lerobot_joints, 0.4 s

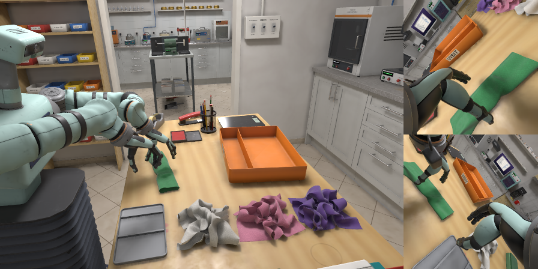R joints 111 87 -88 128 -118 68 -145, 468 -192 1052, 0 0 -100, 94 34 0, 44, tips 13 11 104, 18 68 106, 3 68 105. L joints 87 32 -61 103 99 -128 136, 502 2 971, -10 -2 -99, -98 -16 10, 81, tips 17 9 104, 18 -89 104, 4 -90 106. Torso joints 214. Base. Camera 555 -868 1448, 11 90 -41, 99 -13 -3
{"right_j1.pos": 111.1, "right_j2.pos": 86.5, "right_j3.pos": -87.6, "right_j4.pos": 128.5, "right_j5.pos": -117.9, "right_j6.pos": 67.6, "right_j7.pos": -145.2, "right_grip.pos": 55, "right_thumb_x.pos": 12.6, "right_thumb_y.pos": 11.1, "right_thumb_z.pos": 104.4, "right_index_x.pos": 17.8, "right_index_y.pos": 67.7, "right_index_z.pos": 105.6, "right_middle_x.pos": 3.3, "right_middle_y.pos": 67.6, "right_middle_z.pos": 105.2, "left_j1.pos": 87.3, "left_j2.pos": 31.6, "left_j3.pos": -61.2, "left_j4.pos": 103.2, "left_j5.pos": 99.0, "left_j6.pos": -128.2, "left_j7.pos": 135.9, "left_grip.pos": 100, "left_thumb_x.pos": 16.9, "left_thumb_y.pos": 9.3, "left_thumb_z.pos": 103.8, "left_index_x.pos": 17.5, "left_index_y.pos": -89.1, "left_index_z.pos": 104.1, "left_middle_x.pos": 3.5, "left_middle_y.pos": -90.4, "left_middle_z.pos": 105.5, "t1.pos": 214.2, "forward.pos": 0.0, "left.pos": 0.0, "turn_left.pos": 0.0}

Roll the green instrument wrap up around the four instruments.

{"right_j1.pos": 111.1, "right_j2.pos": 86.5, "right_j3.pos": -87.6, "right_j4.pos": 128.5, "right_j5.pos": -117.9, "right_j6.pos": 67.6, "right_j7.pos": -145.2, "right_grip.pos": 55, "right_thumb_x.pos": 12.7, "right_thumb_y.pos": 10.9, "right_thumb_z.pos": 104.4, "right_index_x.pos": 17.8, "right_index_y.pos": 67.9, "right_index_z.pos": 105.6, "right_middle_x.pos": 3.8, "right_middle_y.pos": 68.1, "right_middle_z.pos": 105.8, "left_j1.pos": 86.4, "left_j2.pos": 31.3, "left_j3.pos": -62.4, "left_j4.pos": 104.0, "left_j5.pos": 96.4, "left_j6.pos": -128.0, "left_j7.pos": 137.4, "left_grip.pos": 89, "left_thumb_x.pos": 13.1, "left_thumb_y.pos": 2.1, "left_thumb_z.pos": 105.0, "left_index_x.pos": 17.5, "left_index_y.pos": -80.8, "left_index_z.pos": 105.4, "left_middle_x.pos": 3.5, "left_middle_y.pos": -83.4, "left_middle_z.pos": 105.4, "t1.pos": 214.2, "forward.pos": 0.2, "left.pos": 0.0, "turn_left.pos": 0.0}
